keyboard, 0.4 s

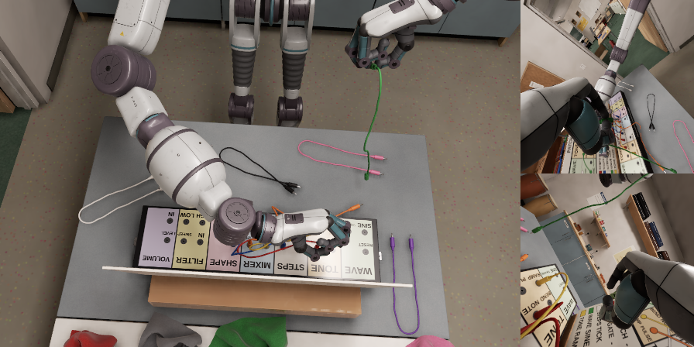R 198 1001 282, 63 66 -40, 78 -55 31, 7, tips 24 39 134, 26 78 136, 8 54 93. L 241 717 575, -5 96 -29, 99 8 8, 0, tips 25 -43 133, 27 -68 136, 9 -56 79. Base. Camera 1194, 2 90 43, 100 -3 0

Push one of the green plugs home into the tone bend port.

R> x1 L> d16 f8 s23 k6 e5 thumb -1 5 2 index -1 -4 2 middle 0 0 -1
